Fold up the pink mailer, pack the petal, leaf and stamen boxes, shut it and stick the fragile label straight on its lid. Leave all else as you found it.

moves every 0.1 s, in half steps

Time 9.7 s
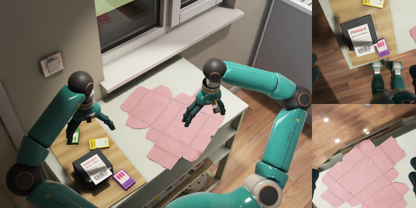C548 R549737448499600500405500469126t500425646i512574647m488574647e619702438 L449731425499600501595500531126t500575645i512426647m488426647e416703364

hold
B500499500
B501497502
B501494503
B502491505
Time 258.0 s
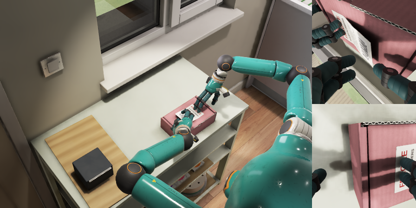C548 R564793512474595481428468439106t500436646i512559647m488560647e651739504 L534781484506549587431565468024t500521645i512480647m488481646e485727379

Ri500486502m500481502
Ri500487503m500481503
Ri500488503m500482503 L500502504
Rm500482503
Ri500489502m500482503 L500502504
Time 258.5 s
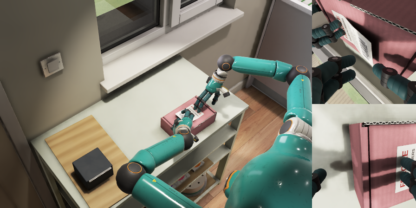C548 R564793512474595481428468439107t500436646i512560647m488561647e651739504 L534781484506549587431565468023t500521645i512480647m488481646e485727379

Rm500483503
Ri500490502m500483502
hold
Ri500491502m500484502
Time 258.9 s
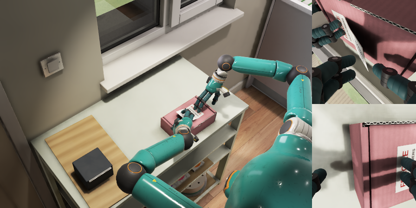C548 R564793512474595481428468439107t500436646i512560647m488561647e651739504 L534781484506549587431565468023t500521645i512480647m488481646e485727379

R506516502i500491501 L487496494
R504504500i500492501m500485502 L470486481
R500492500 L461482480493500493500
R498482499i500495501e488490504 L461484487483500482500
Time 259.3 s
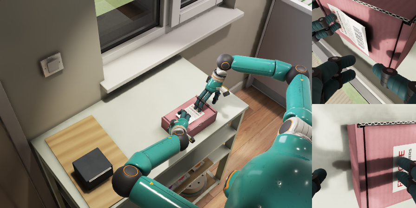C548 R564792512477595482427470439101t500436646i512555648m488555648e650739504 L529779481507550586432566467023t500521645i512480647m488481646e482723374

R492480495508500488500i500503500m500493501e476490508 L461486494477498476500
R484478488515500481500i500508499m500505499 L462488497474498474500
R483482486516500479500i500509498m500513498 L466490497476500475500
R485486490514500483500m500514498 L474488500480500480500e567384529
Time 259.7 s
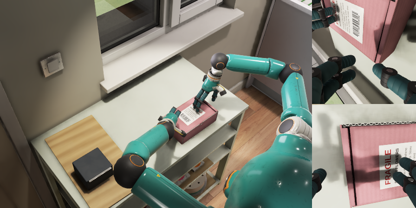C548 R562787510487599490424484437103t500436646i512560648m488553648e643738506 L521776480517562576445570455023t500521645i512480647m488481646e487704374

R488490490512500484500 L479494499483498482500e601382550
R488490490511498486500m500505499 L471486500486496484500e624392558
R486494489512498484500 L456480491481500485500e607428548
R485494490514500483500 L446470484477504488500e549468517
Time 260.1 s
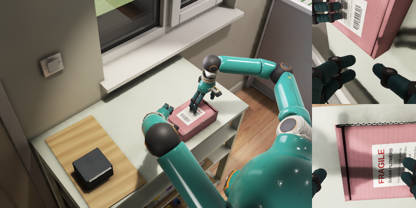C548 R559785508499600500423499436109t500436646i512563647m488562647e633739507 L514772479525569569454571446023t500521645i512480647m488481646e509683384

R490508494 L437472472474510493500e495494490
R495520497502500497500 L428466464475512498500e474502478
R500518500 L447474471481508500500e480502483
L480492487e491502492
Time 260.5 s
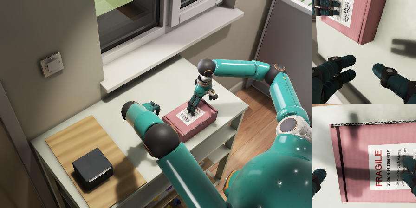C548 R558787508504600503423505436110t500436646i512563647m488564647e629740508 L501766472531578554452562438023t500521645i512480647m488481646e506682381

R502496501
R500480500 L502504501499500502500
R486478489m500499500
R468492472e466494502
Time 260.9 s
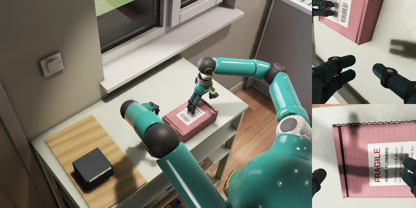C548 R557784507504600503423505436110t500436646i512563647m488563647e628740508 L501766472530579553451561437023t500521645i512480647m488481646e507682381

R468512472e468496501
R484524488
R497522498
hold
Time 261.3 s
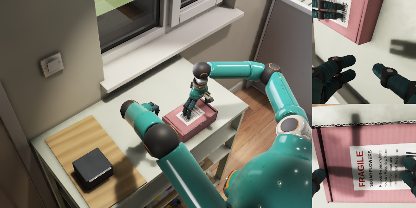C548 R552787503504600503423505436110t500436646i512563647m488563646e624740508 L501766472530579553451561437023t500521645i512480647m488481646e507682381

R502496501
R500480500
R486478489
R468492472e465498499
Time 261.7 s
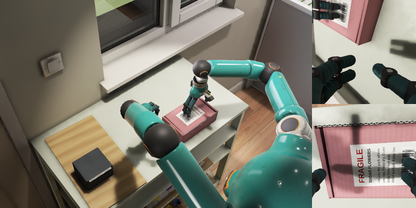C548 R551784502504600503423505436110t500436646i512563647m488563646e622739508 L501766472530579553451561437023t500521645i512480647m488481646e507682381

R470510476e469494499
R486524489e488496500
R498522496
hold
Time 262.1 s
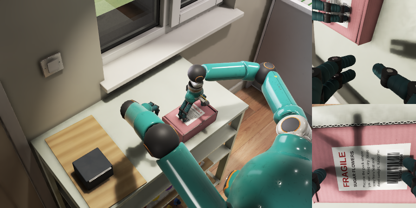C548 R547787499504600503423505436110t500436646i512563647m488563646e618739507 L501766472530579553451561437023t500521645i512480647m488481646e507682381

R502506501
hold
hold
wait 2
L498500499
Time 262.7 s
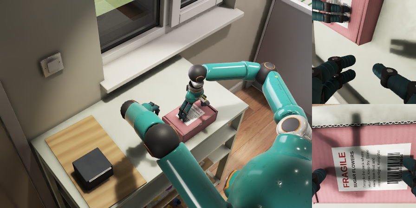C548 R547787499503600503423504436110t500436646i512563647m488563646e619739508 L501766472530579553451561437023t500521645i512480647m488481646e506682381

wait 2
L500500500
Rm500499501
R500498500 Lt500506500i500494500m500493500
R500478500 Lt500515500i500485500m500485500
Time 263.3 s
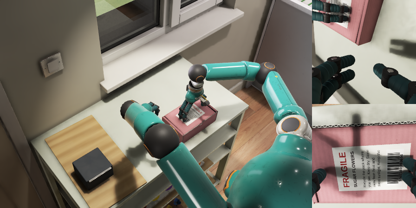C548 R547786499504600503423505436110t500436646i512563647m488563647e619739508 L501766471531579553451561437029t500524645i512477647m488478646e506682381

R502454504500500500500 Lt500522500i500478500m500478500
R509440508496500507500 Lt500526500i500474500m500474500
R517436514489500514500 Lt500525500i500474500m500474500
R525434521484500518500m500501500
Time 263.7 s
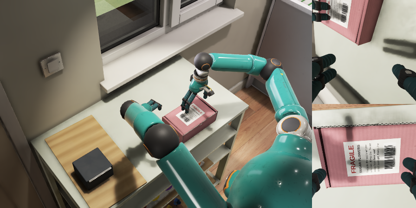C548 R550773501496600497423495436109t500436646i512563647m488562647e623733508 L501766471531579553451561437088t500553646i512448647m488448647e506682381

R525440521484500518500
R514466511491500511500
hold
hold
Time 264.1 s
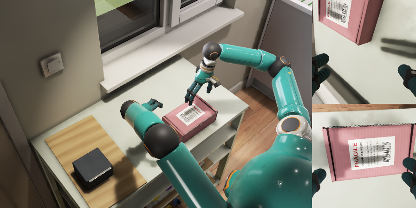C548 R552767503489599491424486436110t500436646i512563647m488563647e630730508 L501766471531579553452561437099t500558646i512442647m488443646e506682381

R498502499500500500500 L500500500
R498512499502500497500
R495542497509500489500
R490568494516500482500
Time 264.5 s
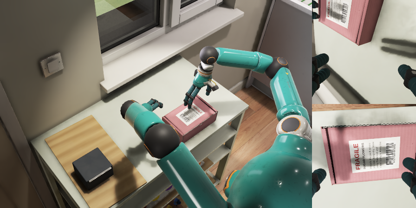C548 R552773502495600496423494436110t500436646i512563647m488563647e628732508 L501766471530579553451561437099t500559646i512442647m488443646e506682381

R487576491517500480500
R490570494514500483500
R495558497508500491500
R499540497502500497500
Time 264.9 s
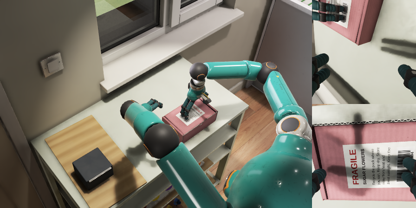C548 R550786502505600505423507436110t500436646i512563647m488564647e620738508 L501766471530579553451561437099t500559646i512442647m488443646e506682381

R501520498
R503510499m500498500
R503490499e494488501
R508478505
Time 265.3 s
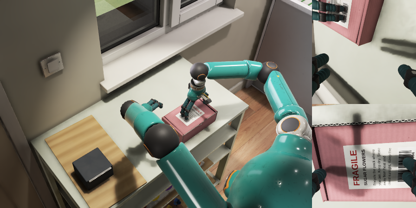C548 R550786502505600504423506436110t500436646i512563647m488563646e621738508 L501766471531579553452561437099t500559646i512442647m488443646e506682381

R525482521
R535502530
R526522519
R508528505
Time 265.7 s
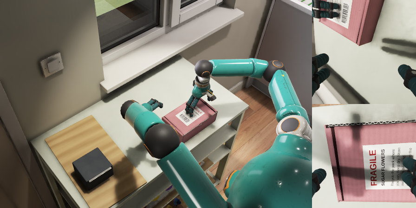C548 R555787506505600504423506436110t500436646i512563647m488563646e626736508 L501766471530579553451561437099t500559646i512442647m488443646e506682381

R497518501
R500508500
R502490501
R508478505m500499501
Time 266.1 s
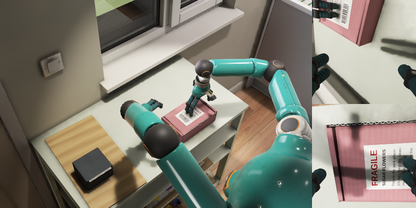C548 R555786506505600504423506436110t500436646i512563647m488563646e627736508 L501766471531579553452561437099t500559646i512442647m488443646e506682381

R525482521
R535502527
R523522520
R507528507
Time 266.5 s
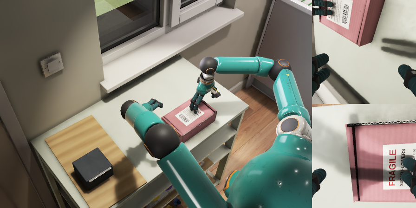C548 R561787511505600504423506436110t500436646i512563647m488563646e632734508 L501766471530579553451561437099t500559646i512442647m488443646e506682381

R500518500
R501508498
R501490498
R507478504
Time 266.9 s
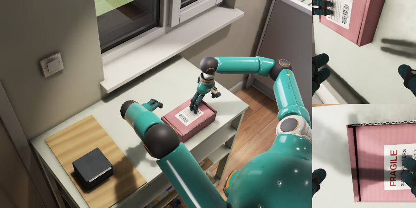C548 R561785511505600504423506436110t500436646i512563647m488563647e633734508 L501766471531579553452561437099t500559646i512442647m488443646e506682381

R523482520
R537502528
R523522520
R507530507
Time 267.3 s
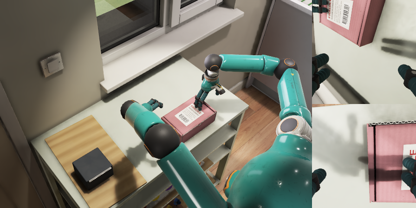C548 R566787515505600504423506436110t500436646i512563647m488563646e637732507 L501766471530579553451561437099t500559646i512442647m488443646e506682381

hold
R501514498
hold
hold
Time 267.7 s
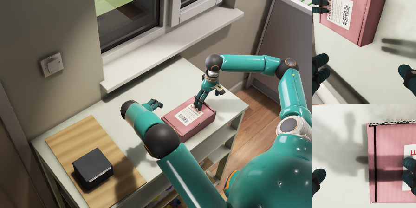C548 R566787515503600504423505436110t500436646i512563647m488563646e638732507 L501766471531579553451561437099t500559646i512442647m488443646e506682381

R500488500
R500462500
R501446503499500502500
R507450504493500507500e515468495
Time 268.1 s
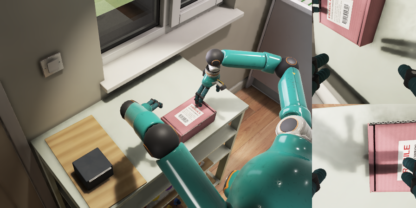C548 R566779515502600502423503436110t500436646i512563647m488563647e638730507 L501766471531579553452561437099t500559646i512442647m488443646e506682381

R510458506486500515500e531470492
R511464509480500523500
R514470511478500526500
R514466511478500526500
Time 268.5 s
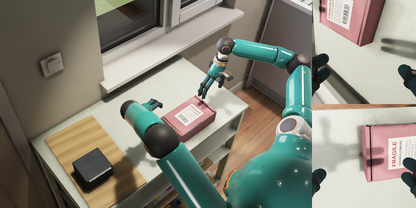C548 R569771517485598488425481437109t500436646i512563647m488563647e647724504 L501766471531579553451561437099t500559646i512442647m488443646e506682381

R514468511478500526500
R512470510479500525500
R507482507488500516500
hold
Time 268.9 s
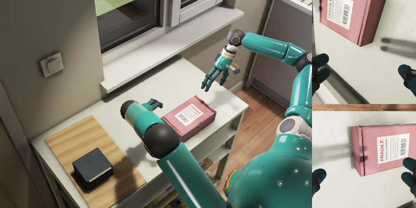C548 R570766518471593476429463440109t500436646i512563647m488563647e654719501 L501766471531579553451561437099t500559646i512442647m488443646e506682381

hold
hold
hold
hold
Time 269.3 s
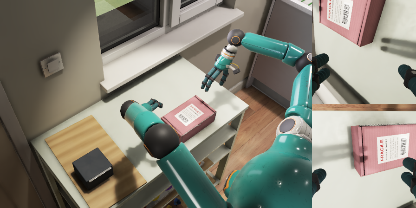C548 R570766518472593476429463440109t500436646i512563647m488563647e654719501 L501766471531579553451561437099t500559646i512442647m488443646e506682381

hold
hold
hold
hold
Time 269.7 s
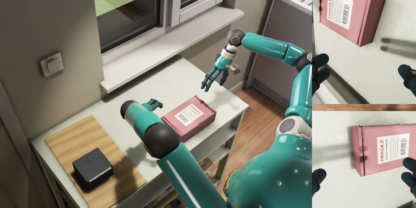C548 R570766518472593476429463440109t500436646i512563647m488563647e654719501 L501766471531579553451561437099t500559646i512442647m488443646e506682381

done
